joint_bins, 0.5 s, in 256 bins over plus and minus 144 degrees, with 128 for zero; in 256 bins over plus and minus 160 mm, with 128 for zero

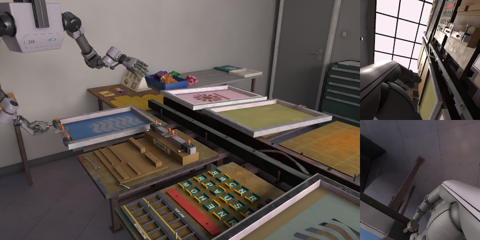R joints -50 1 108 64 -58 78, 90 -75 14, 38 93 0, -8 3 -100, 9, tips 13 29 124, 22 60 124, 5 45 63, -12 43 56, -28 40 51. L joints -24 35 132 -11 -51 4, 427 413 282, 42 53 -74, -90 36 -26, 96, tips 15 12 123, 26 -105 124, 5 -106 125, -16 -106 122, -40 -102 103. Torso joints 707. Base. Camera 1662 -883 668, -54 76 -36, 81 58 0

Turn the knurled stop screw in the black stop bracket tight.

129 128 128 128 128 129 7 130 131 129 128 127 129 128 127 137 128 126 136 129 126 134 128 128 128 128 128 128 255 128 128 128 128 128 128 128 128 128 128 128 128 128 128 128 128 128 128 128
